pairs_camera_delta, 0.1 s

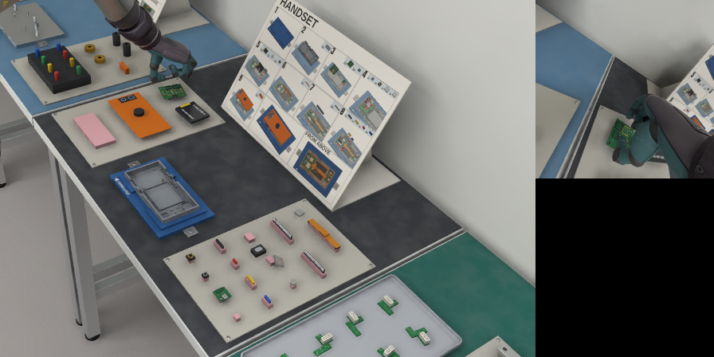R -227 -233 1715, -7 76 65, 92 -20 34, 21, tips 17 22 106, 17 72 108, 6 44 75, -10 40 66, -22 39 59. Base. Camera 979, 7 -76 -64

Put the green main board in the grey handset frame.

position x=-1 y=+8 z=+7 grip=-1 thumb thumb_x=-1 thumb_y=-1 thumb_z=+0 index index_x=+0 index_y=+0 index_z=+1 middle middle_x=+0 middle_y=-1 middle_z=-1 ring ring_x=-1 ring_y=+0 ring_z=+0 little little_x=+1 little_y=+0 little_z=-1
